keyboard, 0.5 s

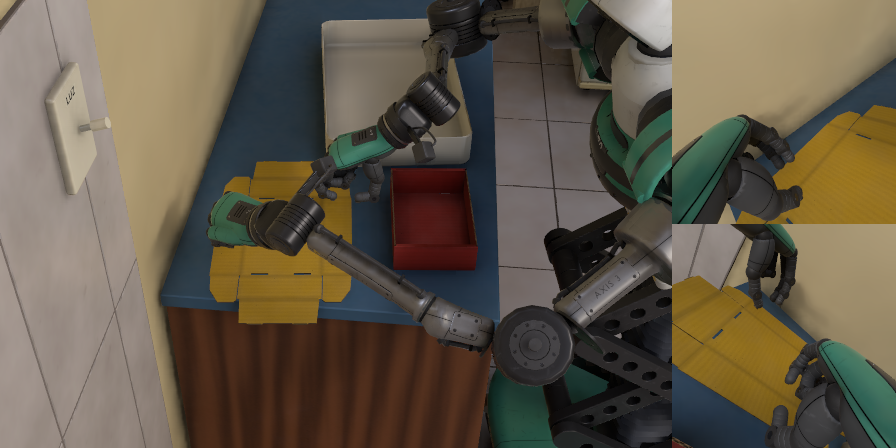R 8 929 1149, -14 99 0, -99 -14 -2, 15, tips 17 25 105, 18 67 106, 6 43 73, -10 40 65, -21 39 59. L -139 918 1064, -1 89 46, 85 25 -46, 27, tips 15 -25 125, 23 -66 126, 6 -66 126, -10 -40 66, -21 -39 60. Base. Camera 981, 0 65 76, 100 1 0

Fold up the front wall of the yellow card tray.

R> d1 s1 z6 L> a20 w49 k9 e14 j1 x26 thumb 1 -18 -4 index -1 12 -2 middle 0 11 -3 ring 1 0 -2 little -1 0 -2
